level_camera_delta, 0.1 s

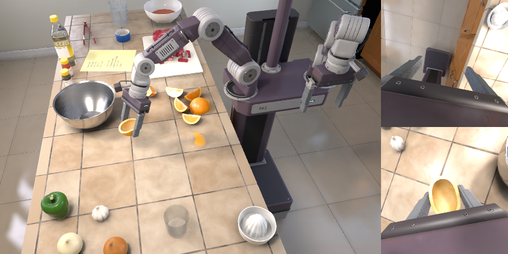R -236 830 805, -29 92 -27, -68 0 73, 68. L 416 645 727, 0 100 0, -98 0 -20, 110. Camera 963, 0 72 70, 100 0 0

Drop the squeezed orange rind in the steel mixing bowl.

R458486538498514504499 L500500500500500500500
